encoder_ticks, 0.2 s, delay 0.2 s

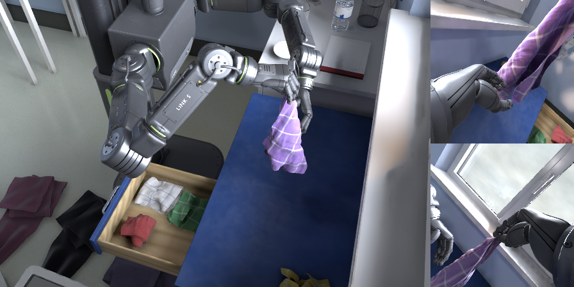R joints 96 70 -54 114 79 -68 29, 518 -264 531, 45 15 -88, 84 27 47, 0, tips 12 39 103, 22 40 105, 3 43 106, -10 38 102, -23 40 92. L joints 94 10 -95 77 119 -34 49, 513 -190 336, -51 -66 -55, -85 49 20, 29, tips 13 -19 104, 18 -60 105, 3 -61 105, -11 -60 102, -24 -62 92. Torso joints 566. Base. Camera 606 -992 1217, -23 60 -77, 95 32 -3
3136,2845,1428,3348,2942,1272,2379,0,12,39,103,22,40,105,3,43,106,-10,38,102,-23,40,92,3123,2167,968,2928,3407,1658,2600,29,13,-19,104,18,-60,105,3,-61,105,-11,-60,102,-24,-62,92,566,0,0,2048

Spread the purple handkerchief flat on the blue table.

3136,2845,1429,3348,2943,1272,2378,0,15,57,95,17,31,100,4,35,102,-10,38,102,-23,41,92,3121,2154,967,2916,3408,1659,2602,29,13,-18,104,18,-61,105,3,-61,105,-11,-60,102,-24,-61,93,566,0,0,2048
